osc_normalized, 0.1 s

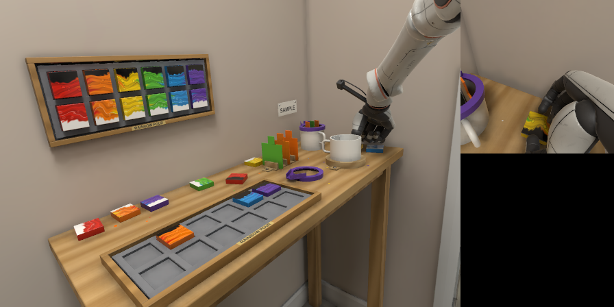R 699 -467 10, 42 14 -90, 32 -95 0, 28, tips 23 32 156, 23 101 157, 9 62 105, -14 57 94, -30 55 85. Base. Camera 44 326 280, 87 -42 -26, -45 -89 -10

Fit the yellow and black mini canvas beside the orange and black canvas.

[0.000, 0.000, 0.000, 0.000, 0.000, 0.000, 0.66, 0.000, 0.000, 0.000, -0.001, -0.006, 0.002, 0.000, 0.000, 0.000, 0.000, 0.000, 0.000, 0.000, 0.000, 0.000, 0.000, 0.000, 0.000]
